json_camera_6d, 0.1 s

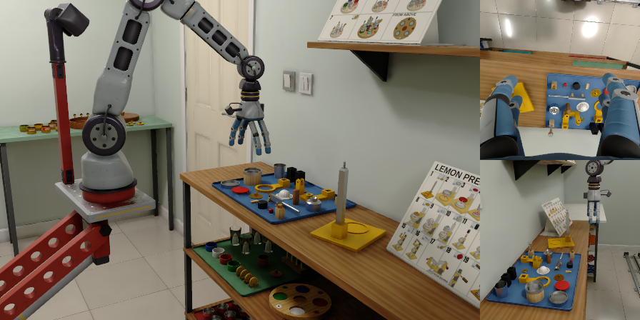R 30 -46 1527, -1 96 26, -58 -22 78, 126, tips 18 -74 147, 18 74 147, -18 74 147, -18 -74 147. Base. Camera 1449, 1 -96 -26
{"arm": {"position": [0.030, -0.046, 1.527], "rotation": [-0.812, 0.146, -0.565, -0.583, -0.221, 0.782], "gripper": 0.126, "thumb": [0.018, -0.074, 0.147], "index": [0.018, 0.074, 0.147], "middle": [-0.018, 0.074, 0.147], "ring": [-0.018, -0.074, 0.147]}, "base": [0.000, 0.000, 0.000]}

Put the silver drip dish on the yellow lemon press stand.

{"arm": {"position": [0.030, -0.025, 1.532], "rotation": [-0.812, 0.143, -0.565, -0.583, -0.221, 0.782], "gripper": 0.126, "thumb": [0.018, -0.074, 0.147], "index": [0.018, 0.074, 0.147], "middle": [-0.018, 0.074, 0.147], "ring": [-0.018, -0.074, 0.147]}, "base": [0.000, 0.000, 0.000]}
